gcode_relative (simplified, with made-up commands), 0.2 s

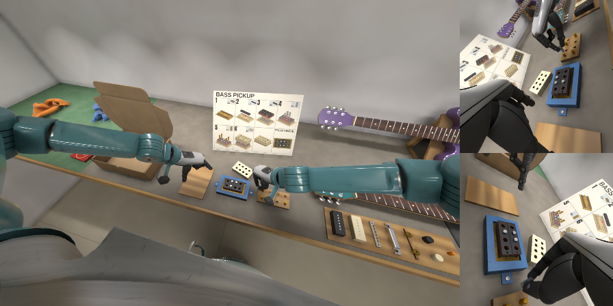R 427 -10 899, 0 0 -100, 70 71 0, 0, tips 15 35 124, 16 54 126, 6 44 65. L 393 233 934, 0 0 -100, -71 70 0, 68, tips 15 10 124, 15 -103 125, 6 -43 74. Base. Head 16 50. Camera 113 21 1455, 61 18 -77, 27 -96 0

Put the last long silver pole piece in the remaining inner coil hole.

T1 G91 G1 X-6.2 Y44.9 Z0.2
T1 M100 (middle) 0.0 1.1 -1.4
T2 G91 G1 X0.0 Y0.0 Z0.0 A0.0 B0.0 C0.0 S68.2
